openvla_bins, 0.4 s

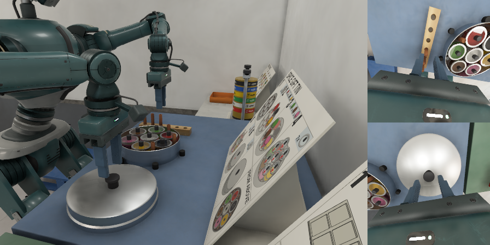R -158 91 523, -1 93 36, -25 35 -90, 45. L -82 -67 877, 0 94 35, -26 34 -90, 25. Base. Camera 365, 0 -93 -36

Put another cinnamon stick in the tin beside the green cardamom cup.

128 128 128 128 128 128 105 126 132 136 128 128 128 59 128 128 128
